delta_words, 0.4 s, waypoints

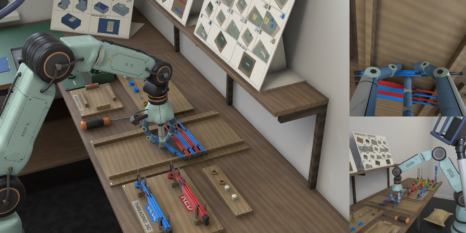R -77 928 1338, 1 100 0, -14 0 99, 31, tips 0 -24 146, 20 12 147, -20 12 147. Base. Camera 952, -2 53 85, 100 4 0

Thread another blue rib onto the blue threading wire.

R away 1 tipnear 1 close 11t500505500i495498500m505497500 B500500500
